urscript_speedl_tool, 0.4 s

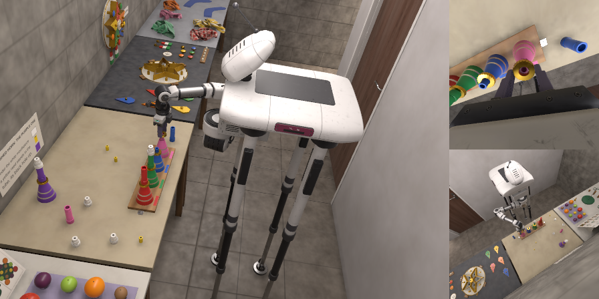R -173 1145 1477, 1 100 -1, 29 1 96, 42. Base. Camera 1301, 8 63 77, 99 -12 0

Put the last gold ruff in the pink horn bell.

speedl(in_tool([-0.001, 0.000, 0.011, 0.00, 0.00, 0.00]), a=5)
rq_move(181)
set_base([0.000, 0.000, 0.000])
